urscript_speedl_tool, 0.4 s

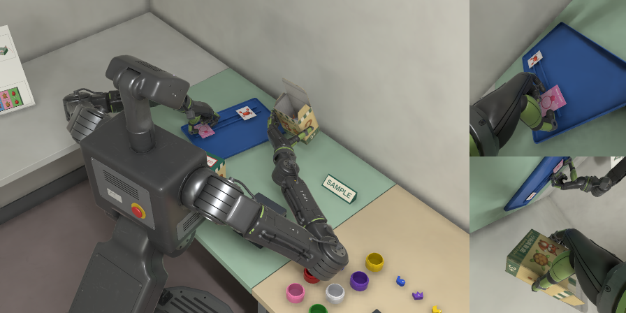R 159 1206 1409, 60 -13 79, -78 15 61, 96, tips 15 -13 123, 21 105 124, 4 101 126, -13 100 122, -28 105 102. L -134 1387 1590, 1 100 0, -85 1 -52, 27, tips 15 -18 106, 16 -77 107, 6 -43 74, -10 -40 66, -22 -39 60. Base. Camera 1396, -1 69 72, 100 2 0

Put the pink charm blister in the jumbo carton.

speedl(in_tool([0.000, 0.000, 0.000, 0.00, 0.00, 0.00]), a=5) # right
rq_move(27) # right
set_thumb([0.003, 0.001, 0.000]) # right
set_index([0.000, 0.000, 0.000]) # right
set_middle([-0.003, 0.000, -0.002]) # right
set_ring([0.000, 0.000, 0.000]) # right
set_little([0.000, 0.000, 0.000]) # right
speedl(in_tool([0.000, 0.000, 0.000, 0.00, 0.00, 0.00]), a=5) # left
rq_move(198) # left
set_thumb([0.002, -0.011, 0.000]) # left
set_index([0.002, 0.012, 0.000]) # left
set_middle([0.000, 0.000, 0.000]) # left
set_ring([0.000, 0.000, 0.000]) # left
set_little([0.000, 0.000, 0.000]) # left
set_base([0.000, 0.000, 0.000])
